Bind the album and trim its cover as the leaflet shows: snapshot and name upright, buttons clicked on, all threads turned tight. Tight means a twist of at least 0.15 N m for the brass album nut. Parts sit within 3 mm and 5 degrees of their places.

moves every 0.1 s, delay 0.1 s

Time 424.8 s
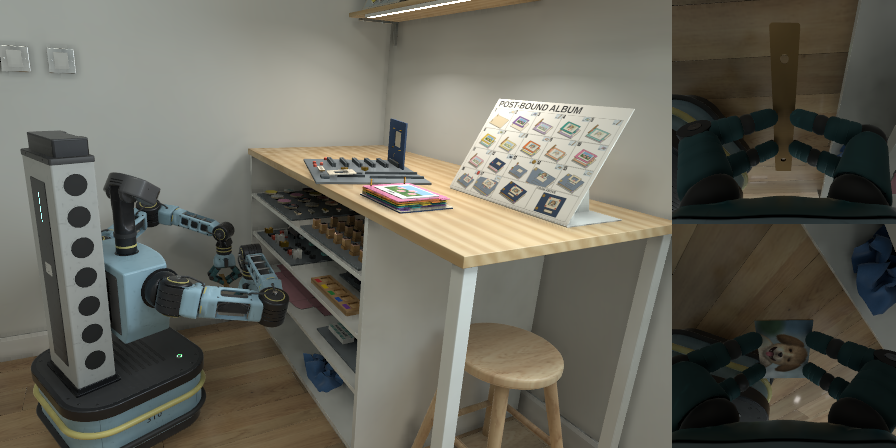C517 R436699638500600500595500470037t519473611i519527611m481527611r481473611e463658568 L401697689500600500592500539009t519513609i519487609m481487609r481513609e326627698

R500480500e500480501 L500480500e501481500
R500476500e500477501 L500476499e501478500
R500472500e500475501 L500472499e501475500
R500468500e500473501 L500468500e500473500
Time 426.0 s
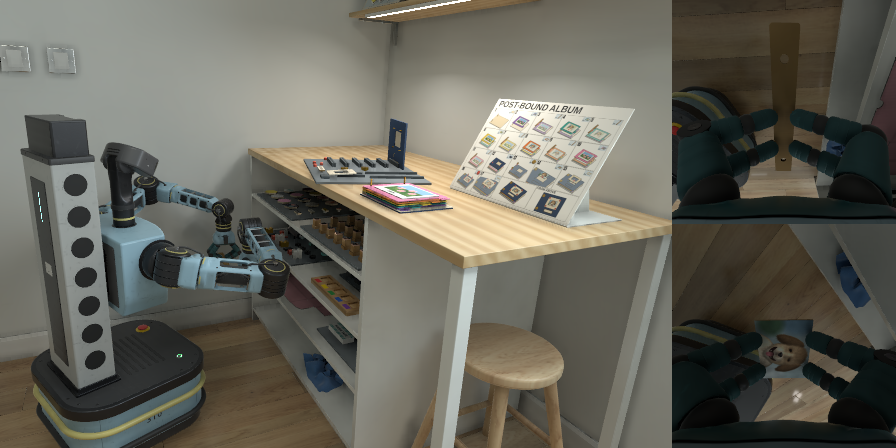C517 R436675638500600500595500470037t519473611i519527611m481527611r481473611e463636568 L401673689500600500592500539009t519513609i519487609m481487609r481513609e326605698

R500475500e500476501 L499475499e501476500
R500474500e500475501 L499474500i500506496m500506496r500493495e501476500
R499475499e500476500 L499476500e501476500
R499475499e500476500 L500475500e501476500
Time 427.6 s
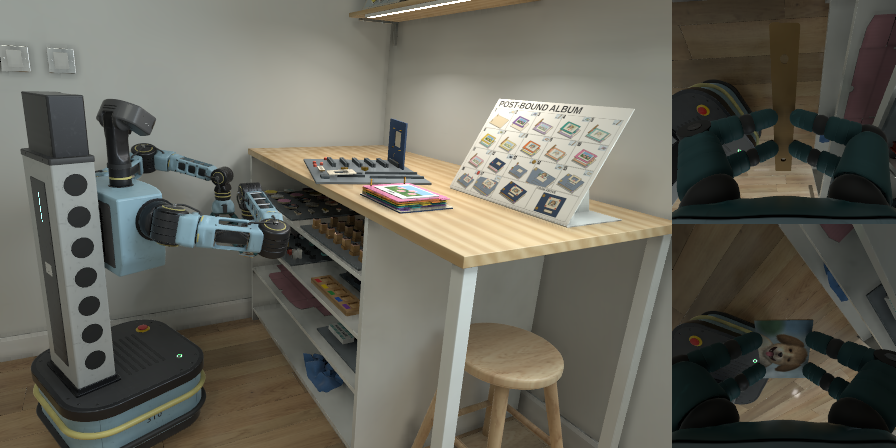C517 R436644638500600500595500470037t519473611i519527611m481527611r481473611e463604568 L401642689500600500592500539009t519513608i519487609m481487609r481513609e326573698

R499475500e500476501 L500475499e501476500
R499475499e500476500 L500475499e501477500
R500476499e500476500 L499475500e501477500
R500477499e500477500 L499477500e501477500
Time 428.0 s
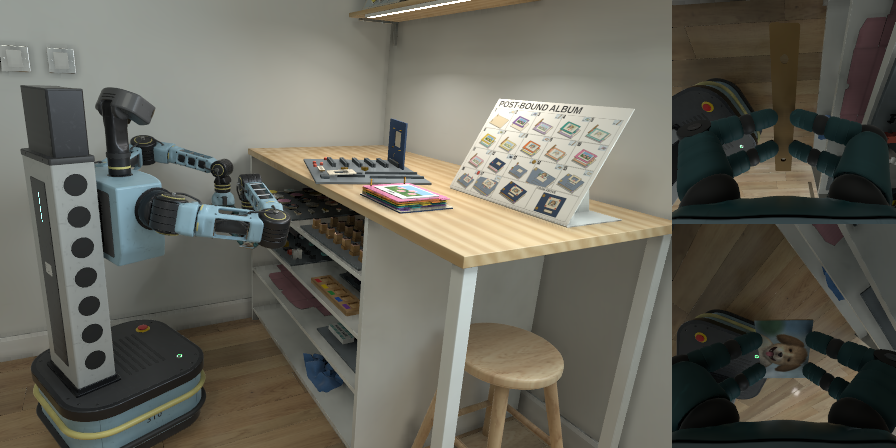C517 R436636638500600500595500470037t519473611i519527611m481527611r481473611e463596568 L401634689500600500592500539009t519513608i519487609m481487609r481513609e326565698

R500476500e500477501 L499476500e501477500
R500476500e500477501 L500476499e501477500
R499475500e500476501 L500475499e501477500
R499476499e500476501 L500476499e501477500
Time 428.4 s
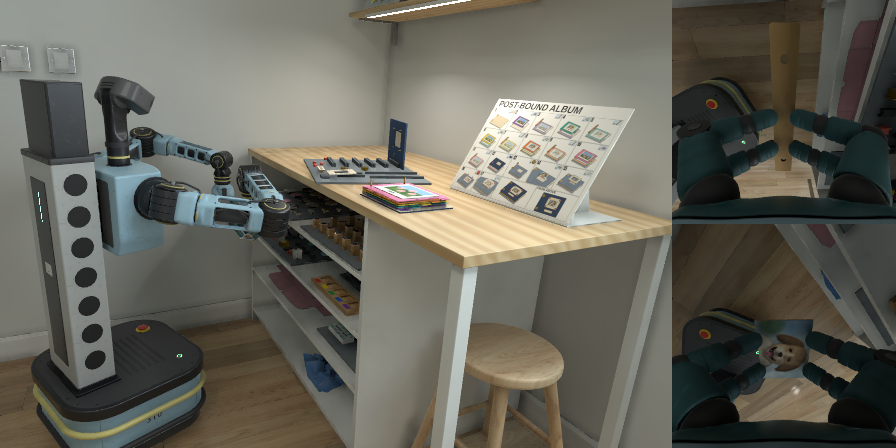C517 R436629638500600500595500470037t519473611i519527611m481527611r481473611e463588568 L401626689500600500592500539009t519513608i519487609m481487609r481513609e326558698

R499476499e500477501 L499476500e501477500
R500477499e500478501 L499477500e501478500
R500477500e500478501 L499477500e501479500
R500478500e500479501 L499478499e501479500
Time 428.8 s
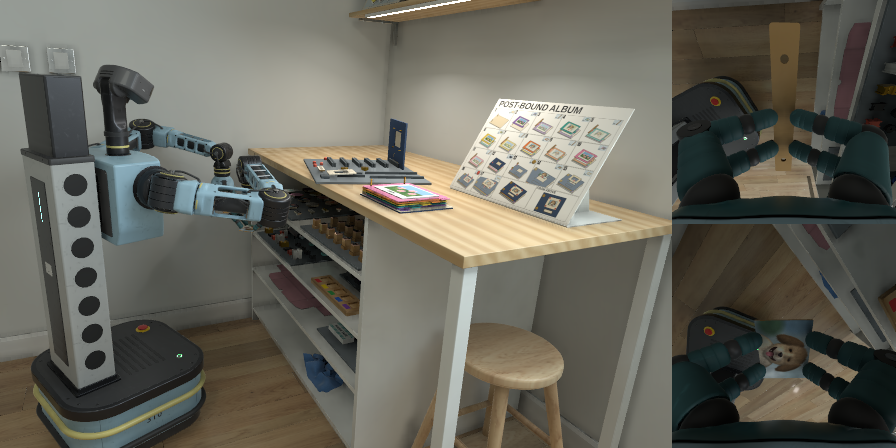C517 R436622638500600500595500470037t519473611i519527611m481527611r481473611e463583568 L401620689500600500592500539009t519513608i519487609m481487609r481513609e326552698

R499479500e499479501 L500479499e501479501
R499475499e499476501 L500475499e501476500
R499474499e500474501 L500474500e501475500
R500474499e500475501 L499474500e501476500
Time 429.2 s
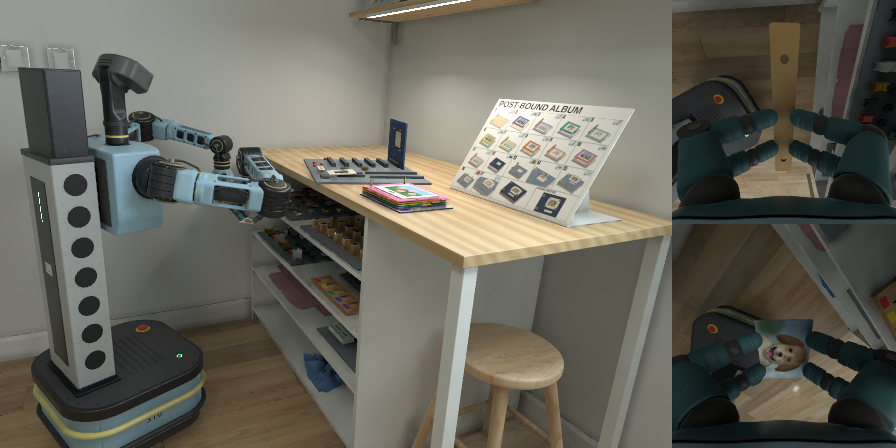C517 R436615638500600500595500470037t519473611i519527611m481527611r481473611e463576568 L401613689500600500592500539009t519513608i519487609m481487609r481513609e326545698

R500476500e500476501 L499476500e501477500
R500476500e500477501 L499476500e501477500
R499477500e500477501 L499477499e501477500
R499479499e499478500 L499479499e502478500
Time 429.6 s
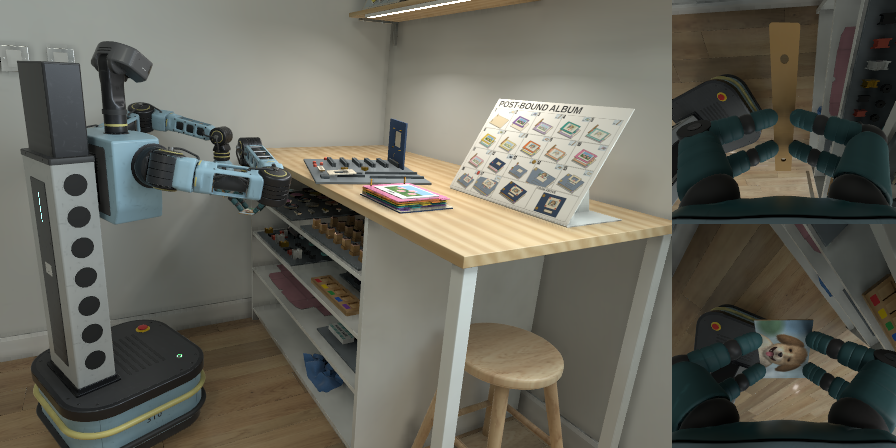C517 R436606638500600500595500470037t519473611i519527611m481527611r481473611e463566568 L401604689500600500592500539009t519513608i519487609m481487609r481513609e326535698

R499482499e499479500 L499482499e502479501
R500486499e499484500 L500486500e502484501
R500491499e500489500 L500491500e502491501
Le501496500
